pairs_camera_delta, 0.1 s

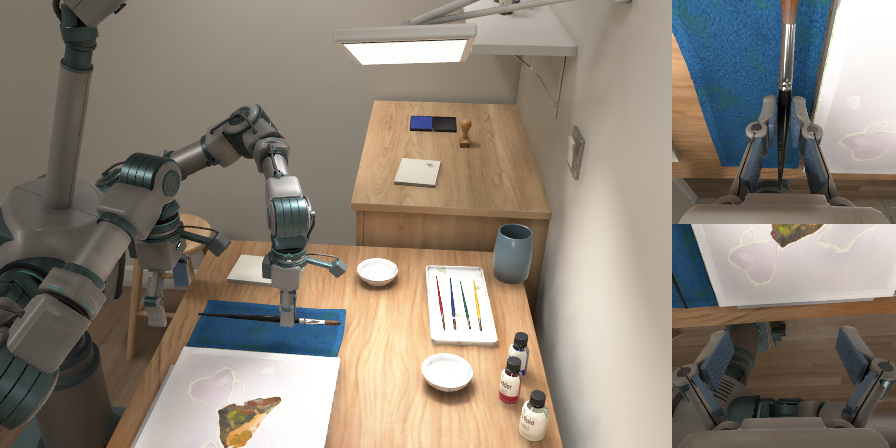R -260 126 1064, 1 87 49, -15 49 -86, 96. L -92 177 1306, -4 87 50, -13 49 -86, 12. Base. Camera 867, -1 -87 -49

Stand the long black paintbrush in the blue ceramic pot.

R: position x=+0 y=+0 z=+0 rotation rx=-0.1 ry=+0.0 rz=+0.0 | L: position x=+6 y=-8 z=-1 rotation rx=+0.1 ry=+1.0 rz=-1.7 grip=-12 | base forward=+0 left=+0 turn_left=+0.0
